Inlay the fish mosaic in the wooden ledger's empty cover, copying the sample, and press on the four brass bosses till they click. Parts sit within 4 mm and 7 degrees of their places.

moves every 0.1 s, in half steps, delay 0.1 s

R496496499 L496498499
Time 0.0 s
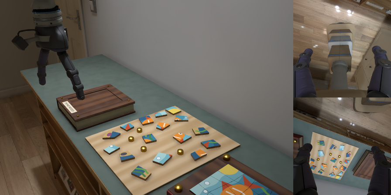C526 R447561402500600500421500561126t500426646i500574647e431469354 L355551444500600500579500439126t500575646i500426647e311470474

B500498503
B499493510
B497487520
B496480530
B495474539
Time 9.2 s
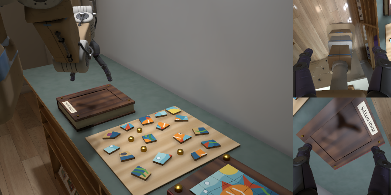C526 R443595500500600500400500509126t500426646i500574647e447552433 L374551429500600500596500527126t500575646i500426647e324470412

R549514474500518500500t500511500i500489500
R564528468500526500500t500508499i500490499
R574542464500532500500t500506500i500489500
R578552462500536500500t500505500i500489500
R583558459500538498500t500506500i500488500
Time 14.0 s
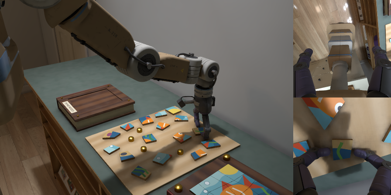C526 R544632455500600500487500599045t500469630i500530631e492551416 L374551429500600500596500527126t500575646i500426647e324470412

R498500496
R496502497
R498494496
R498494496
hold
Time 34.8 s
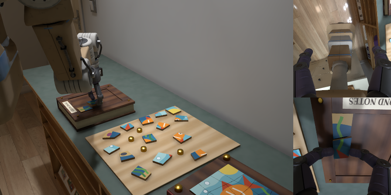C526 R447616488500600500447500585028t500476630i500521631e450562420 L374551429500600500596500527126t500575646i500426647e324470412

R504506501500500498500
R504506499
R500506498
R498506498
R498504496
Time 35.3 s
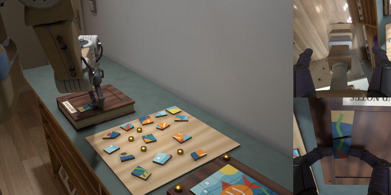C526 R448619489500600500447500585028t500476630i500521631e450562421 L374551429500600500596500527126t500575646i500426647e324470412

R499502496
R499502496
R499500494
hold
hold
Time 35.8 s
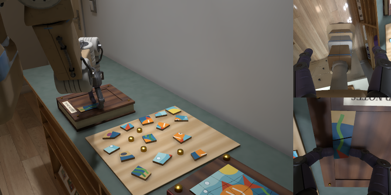C526 R448620489500600500447500585028t500476630i500521631e450562420 L374551429500600500596500527126t500575646i500426647e324470412

Rt500505497i500492496
Rt500502499i500497499
Rt500499500i500501500
Rt500497500i500503500
hold
Rt500499500i500503500
Rt500501500i500501500
R498492498
R499486496
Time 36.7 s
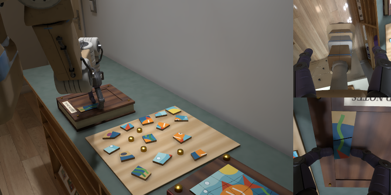C526 R448620488500600500447500585033t500474630i500524631e450562420 L374551429500600500596500527126t500575646i500426647e324470412

R511482489500502500500
R523482477t500497500i500504499
R541486460500504500500
R555488444500506500500t500497500
R565492429498508500500i500501500
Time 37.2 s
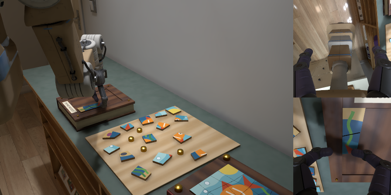C526 R455617482500600500449500586038t500473630i500527630e454566413 L374551429500600500596500527126t500575646i500426647e324470412

R570496416498508500500
R567504409500508500500
R560510404500508498500
R551516399498510498500
R543524396498510498500
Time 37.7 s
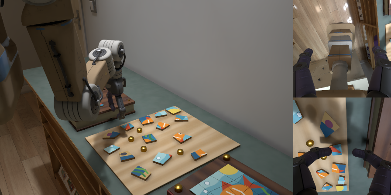C526 R472617462500600501455499589040t500471630i500528630e457571396 L374551429500600500596500527126t500575646i500426647e324470412

R533528395498508500500
R527526394498508500500
R522522404500508498500
R514514424500508498500
R504508437
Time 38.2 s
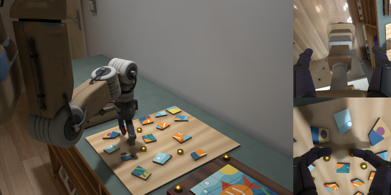C526 R482625432499600500463499593040t500471630i500528630e447571371 L374551429500600500596500527126t500575646i500426647e324470412

R494504452498504498500e487492463
R490500469e496494472
R493498481e498496486
Re499498496
hold
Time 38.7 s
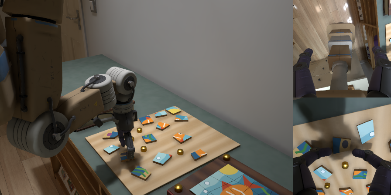C526 R481626422500600499466501594040t500471630i500528630e444570365 L374551429500600500596500527126t500575646i500426647e324470412

hold
hold
hold
R498506498502502502500
R498516498e499502504
R498514500
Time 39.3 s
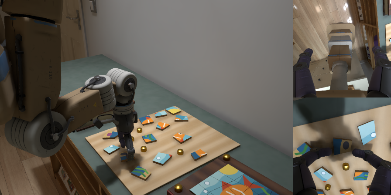C526 R481628422499600500467500594040t500471630i500528630e444570366 L374551429500600500596500527126t500575646i500426647e324470412

R500508500
R500506498
hold
R500500498
Rt500506500i500495500
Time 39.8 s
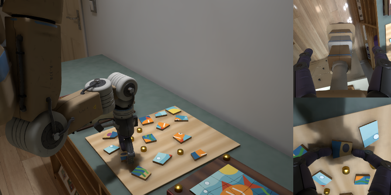C526 R481630423499600500467500594040t500471630i500528630e444570366 L374551429500600500596500527126t500575646i500426647e324470412

hold
Ri500495500
Rt500501499i500497499
Rt500502498i500495498
R498496498t500503498
R498492498i500494498
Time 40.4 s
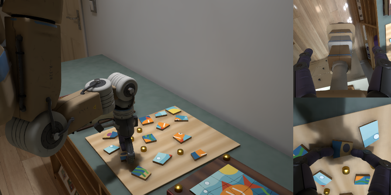C526 R481630423499600500467500594033t500475630i500525630e444570366 L374551429500600500596500527126t500575646i500426647e324470412

R499484496t500504498i500493497
R499480496t500505498i500492497
R498478498t500506498i500491497
R498478498
R500482498t500507497i500489496
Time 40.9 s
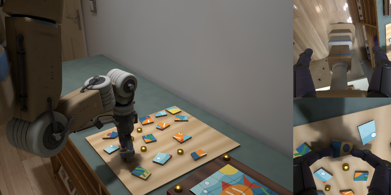C526 R481627423500600500467500594033t500475630i500525630e445570365 L374551429500600500596500527126t500575646i500426647e324470412

R500486498
Rt500508497i500487495
hold
Rt500509496i500485493
Rt500510495i500484493
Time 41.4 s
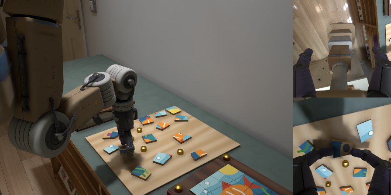C526 R481624423499600500467500594032t500475630i500524631e446570365 L374551429500600500596500527126t500575646i500426647e324470412

Ri500485493
R501496510500492500500t500510496
R503496524502484500500t500509496i500486494
R507494541502474500500
R505490556502466500500
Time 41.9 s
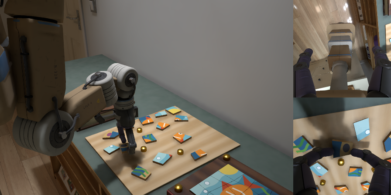C526 R481624426499600501459499591032t500475631i500524631e447570367 L374551429500600500596500527126t500575646i500426647e324470412

R488486564502456500500
R472482566502452500500
R467478571502450500500
R467478573504450499500i500487494
R465478573504450501500
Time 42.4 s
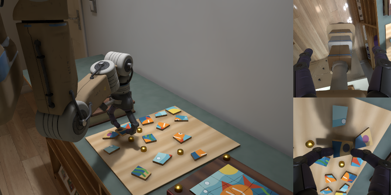C526 R477621446499600501424499565032t500475631i500524631e452572381 L374551429500600500596500527126t500575646i500426647e324470412

R459478574504448501500
R453482571502448500500
R450486567504450499500
R446488563504450499500
R441492560504450499500
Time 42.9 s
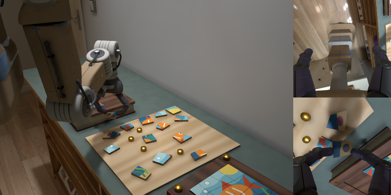C526 R465617466498600503402498521032t500475631i500524631e452571397 L374551429500600500596500527126t500575646i500426647e324470412

R435494559504448499500
R432496555504448501500
R430496551504450499500
R427496546506450499500
R432496539504454499500
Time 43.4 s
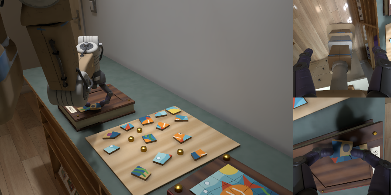C526 R445616483498600505405499468032t500475631i500524631e448566413 L374551429500600500596500527126t500575646i500426647e324470412

R439496530504460499500
R452496520504468501500
R464496515502478502500
R477496507502488500500
R486496504502492500500
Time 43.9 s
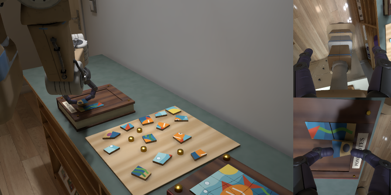C526 R433617490497600506417500444032t500475631i500524631e445562419 L374551429500600500596500527126t500575646i500426647e324470412

hold
hold
hold
R500500498
R500504498498500498500
R498506498
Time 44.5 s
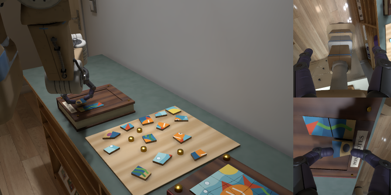C526 R432617490496600506418500443032t500475631i500524631e445562420 L374551429500600500596500527126t500575646i500426647e324470412

R498508498
R500506498
R499504496
R499502494
R497502494
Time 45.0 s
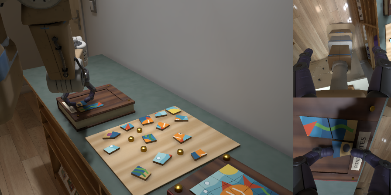C526 R432619490497600505418500443032t500475631i500524631e445562420 L374551429500600500596500527126t500575646i500426647e324470412

R497500494
hold
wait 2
Rt500504498i500493497
Rt500500501i500499500
Rt500498500i500502500
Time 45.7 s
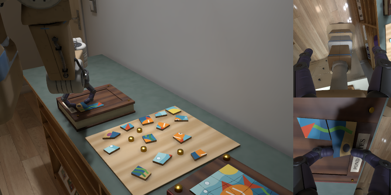C526 R432620490497600505418500443033t500475631i500524631e445562420 L374551429500600500596500527126t500575646i500426647e324470412

Rt500498500
hold
hold
R499494496
R499488496
R501488494500504500500
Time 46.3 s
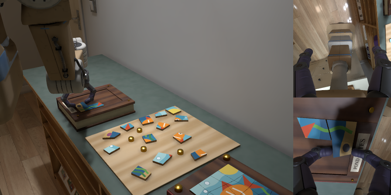C526 R432620490497600505418500443036t500473631i500526631e445562420 L374551429500600500596500527126t500575646i500426647e324470412

R505490489500514500500t500500499
R512488482498526500500t500495500i500505500
R519482473498540500500t500495500
R526484464498552500500t500496500
R531490458496560502500
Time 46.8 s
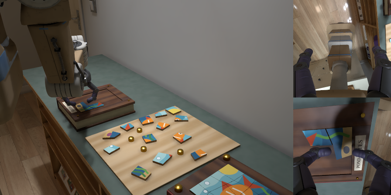C526 R435617486498600505409500459043t500470631i500529631e445564416 L374551429500600500596500527126t500575646i500426647e324470412

R535496455496566502500
R535498455496566501500
R535498455496566501500
R535496455498566500500
R535496455496566501500e530508470
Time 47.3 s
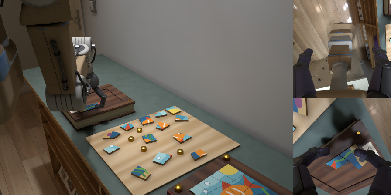C526 R444616475498600503402497520046t500468630i500531631e449569406 L374551429500600500596500527126t500575646i500426647e324470412

R535498455496564501500e531506472
R534500453496566499500
R533504455498566498500
R531514460498566500500
R528526464498566500500
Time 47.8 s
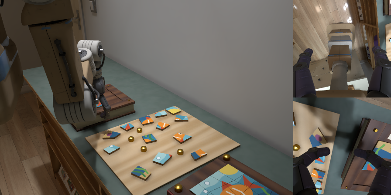C526 R454617463499600502433498575046t500468630i500531631e456571395 L374551429500600500596500527126t500575646i500426647e324470412

R522532469498562498500
R520532471498556498500
R517524476498546500500
R514514480500534500500
R510506485500524498500
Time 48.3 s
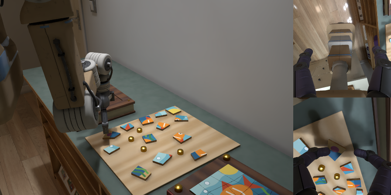C526 R461625455499600500483500599046t500468630i500531631e458572388 L374551429500600500596500527126t500575646i500426647e324470412

R505500489500514498500
R501498494
hold
R500496498500500500500
hold
hold
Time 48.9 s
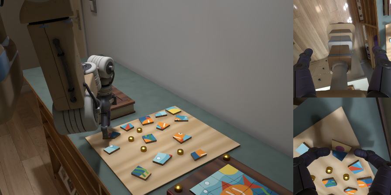C526 R463626453500600500496500600046t500468630i500531631e458572387 L374551429500600500596500527126t500575646i500426647e324470412

R498506498
R499514496
R499514496500502500500
R500510498
R498506498
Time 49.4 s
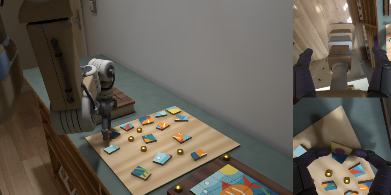C526 R463630453500600500497500600046t500468630i500531631e457572387 L374551429500600500596500527126t500575646i500426647e324470412

hold
hold
R500498498t500503500i500495500
hold
Ri500495500
Rt500503499i500498499
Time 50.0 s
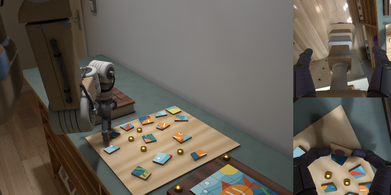C526 R463631453500600500497500600041t500470630i500528631e456572387 L374551429500600500596500527126t500575646i500426647e324470412

Rt500505499i500495498
hold
Rt500505498i500495498
R498494498i500494498
R498492498t500506498i500493498
R500486498i500492497
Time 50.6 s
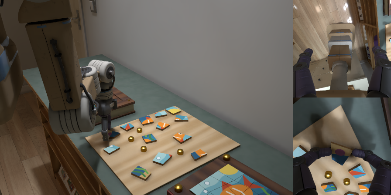C526 R463630453500600500497500600039t500472630i500528631e457572387 L374551429500600500596500527126t500575646i500426647e324470412

R499480496t500506498i500491497
R498478496t500507498i500489496
R498478498t500508497
R500480498i500488495
R500486498i500487495
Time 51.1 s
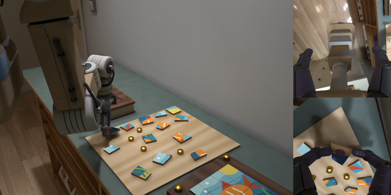C526 R463625453500600500497500600039t500472630i500528631e459572387 L374551429500600500596500527126t500575646i500426647e324470412

Rt500509497
hold
hold
R491492505502494500500t500508496
R482484516502488500500
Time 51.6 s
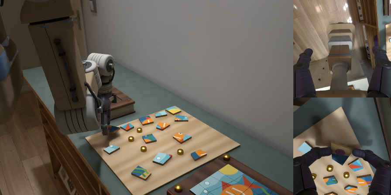C526 R463624453500600500496500600039t500472631i500528631e459572387 L374551429500600500596500527126t500575646i500426647e324470412

R475472525502482500500
R468462532500476500500i500488495
R459462544502468500500
R450472551502466500500
R445484558502464500500
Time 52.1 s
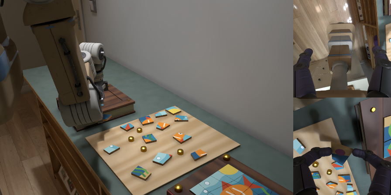C526 R452617465501600501470499595039t500472631i500528631e458570398 L374551429500600500596500527126t500575646i500426647e324470412

R443492560502464500500
R441494560502464500500
R441496560502464498500
R441496560504464498500
R443496558504464499500
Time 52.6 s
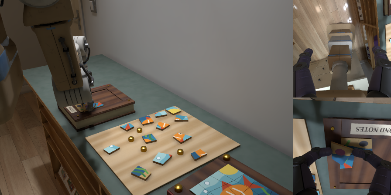C526 R437616482502600502440499580039t500472631i500528631e449565414 L374551429500600500596500527126t500575646i500426647e324470412

R447494555502466500500
R456494548502472500500
R464496537504478499500
R473496526504484499500
R484496514502490502500
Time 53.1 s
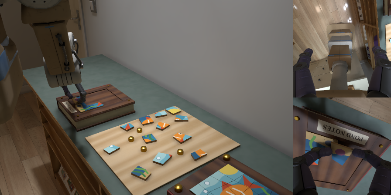C526 R426616494502600504422499563039t500472631i500528631e442559425 L374551429500600500596500527126t500575646i500426647e324470412

R490496503500494502500
hold
R498496498
hold
hold
R502500500496502501500
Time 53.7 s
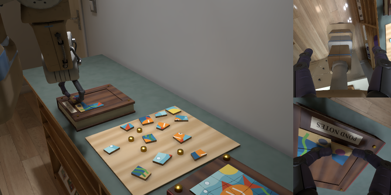C526 R424616496501600504420498560039t500472631i500528631e441557427 L374551429500600500596500527126t500575646i500426647e324470412

R502506502492504501500
R500508502
R500506498
R499504496
R499504496
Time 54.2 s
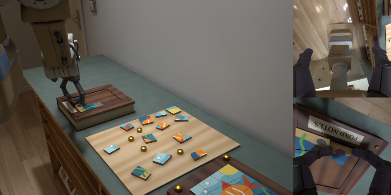C526 R425619497501600500421500561039t500472631i500528631e440554430 L374551429500600500596500527126t500575646i500426647e324470412

R499502494
hold
R497498494
hold
hold
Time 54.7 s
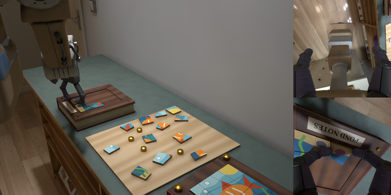C526 R425620496501600500421500561039t500472631i500528631e440555429 L374551429500600500596500527126t500575646i500426647e324470412

hold
Rt500504498i500494498
Rt500501500i500499500
Rt500498500i500502500
R499496496t500497500
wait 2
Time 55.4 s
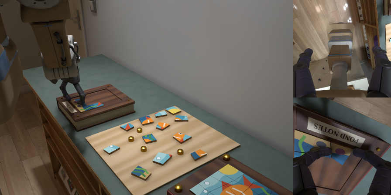C526 R425620496501600501421500561043t500470631i500529631e440555429 L374551429500600500596500527126t500575646i500426647e324470412

R499494496
R499488496
R507486495500502500500
R521484491500504500500
R540486485500508500500t500498500i500502500
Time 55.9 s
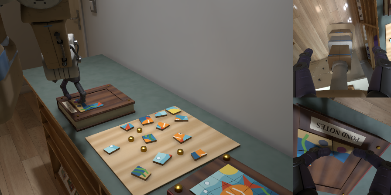C526 R427618495501600500422500563043t500470631i500530631e441556428 L374551429500600500596500527126t500575646i500426647e324470412

R560488478500512500500
R579492474500516500500
R595494470498518500500
R601496467498518500500
R603498467500518500500
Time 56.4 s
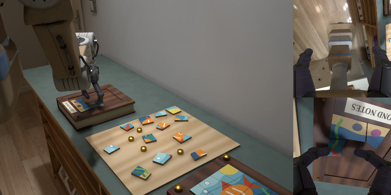C526 R447616489500600500431500573047t500468631i500531631e449561422 L374551429500600500596500527126t500575646i500426647e324470412

R605498466500520498500
R603496467500520498500
R601498469500520500500
R601504467498520500500
R593516470498518498500
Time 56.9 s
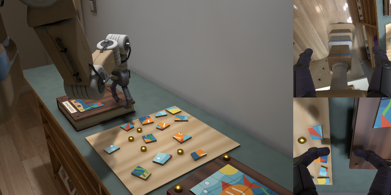C526 R476617481499600500446499584047t500468631i500531631e459565415 L374551429500600500596500527126t500575646i500426647e324470412

R575536474500516498500
R556542481500514498500
R542530484500510498500
R529516488502508498500
R517506492
